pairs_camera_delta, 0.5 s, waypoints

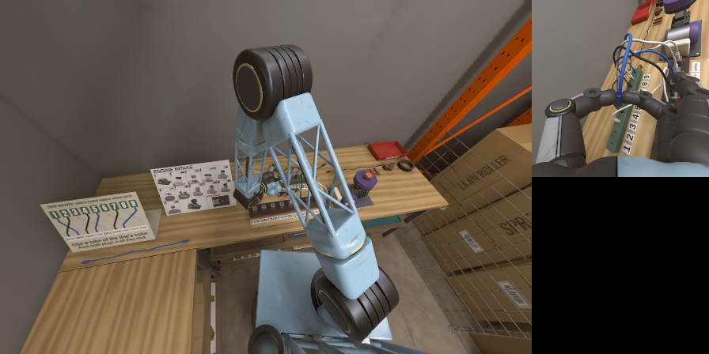R 94 -6 916, 62 -29 73, 43 90 0, 5, tips 0 -17 158, 30 95 176, 0 11 160, -30 95 176. Base. Head 3 53. Camera 1004, 0 -60 -80

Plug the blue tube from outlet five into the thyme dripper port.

position x=+1 y=+97 z=+59 rotation rx=-13.8 ry=+17.9 rz=-27.0 grip=-5 thumb thumb_x=+0 thumb_y=+15 thumb_z=-10 middle middle_x=+0 middle_y=-26 middle_z=-18 | base forward=+0 left=+0 turn_left=+0.0
